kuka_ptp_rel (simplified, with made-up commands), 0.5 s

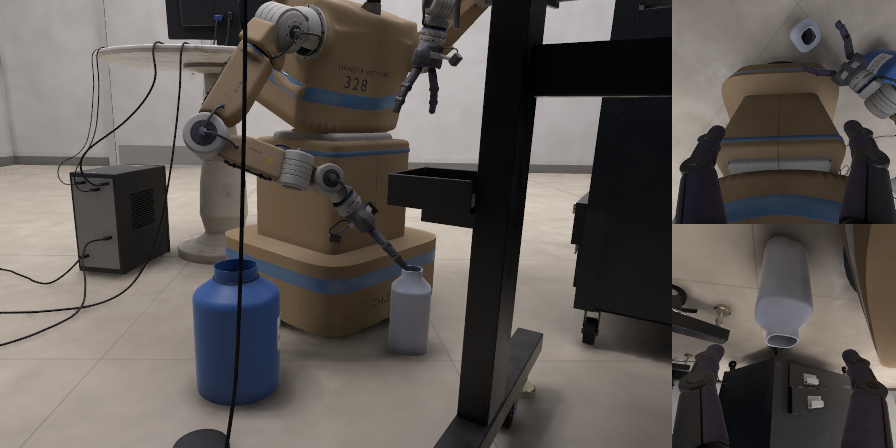R joints 6 37 -34 114 -20 -31 -70, 336 -139 238, 43 53 -73, -78 63 1, 126, tips 0 -74 146, 0 74 147. L joints 145 -11 -91 97 -72 42 -66, 294 -20 570, -22 0 -97, 0 -100 0, 126, tips 0 75 146, 0 -74 147. Torso joints 30. Camera 968 -1010 547, -67 71 -22, 73 69 2

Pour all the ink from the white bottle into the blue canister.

R: PTP_REL {A1 0.16, A2 0.33, A3 -0.89, A4 -0.28, A5 1.41, A6 0.50, A7 -0.74}
L: PTP_REL {A1 -0.15, A2 -0.04, A3 -0.25, A4 0.09, A5 0.25, A6 -0.22, A7 0.09}
